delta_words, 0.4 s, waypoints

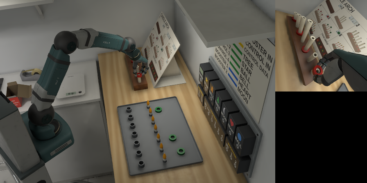R -68 1035 1400, -18 97 -13, 75 22 62, 28, tips 16 24 124, 24 68 125, 6 67 125. Base. Camera 1131, -5 64 77, 100 7 0

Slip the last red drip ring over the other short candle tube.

R down 2 near 1 tipaway 1 tipright 2 close 15t501507499i498495499m500498499 B499500500
